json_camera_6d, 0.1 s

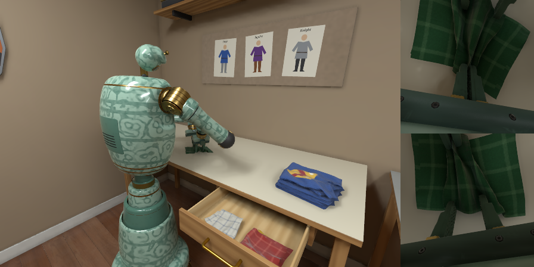R -6 115 1343, -11 81 57, 94 -10 32, 40. L -42 89 1438, 13 99 -6, -94 11 -33, 3. Base. Camera 1320, -1 -96 -29
{"right": {"position": [-0.006, 0.115, 1.343], "rotation": [-0.314, -0.575, 0.755, 0.943, -0.098, 0.318], "gripper": 0.040}, "left": {"position": [-0.042, 0.089, 1.438], "rotation": [0.325, -0.103, -0.940, -0.936, 0.105, -0.335], "gripper": 0.003}, "base": [0.000, 0.000, 0.000]}

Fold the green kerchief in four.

{"right": {"position": [-0.010, 0.114, 1.345], "rotation": [-0.314, -0.575, 0.756, 0.943, -0.098, 0.318], "gripper": 0.043}, "left": {"position": [-0.042, 0.090, 1.439], "rotation": [0.325, -0.101, -0.940, -0.936, 0.105, -0.335], "gripper": 0.005}, "base": [0.000, 0.000, 0.000]}
